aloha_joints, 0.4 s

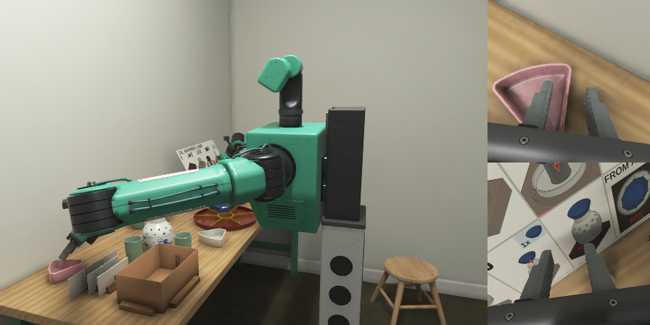R joints 96 93 -102 106 -123 56 52, 549 -650 140, 56 -30 -77, -47 -88 0, 36. L joints 85 47 -102 102 -138 69 87, 701 287 60, 61 20 -76, 31 -95 0, 36. Torso joints 584. Base. Camera -166 1120 559, 31 -93 -20, -95 -32 -1
[1.485, 0.827, -1.778, 1.783, -2.416, 1.200, 1.526, 0.33, 1.669, 1.631, -1.773, 1.857, -2.138, 0.982, 0.905, 0.33, 0.584, 0.000, 0.000, 0.000]

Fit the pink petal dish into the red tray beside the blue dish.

[1.437, 0.814, -1.787, 1.760, -2.477, 1.178, 1.557, 0.33, 1.668, 1.632, -1.773, 1.858, -2.138, 0.982, 0.905, 0.33, 0.584, 0.000, 0.000, 0.000]
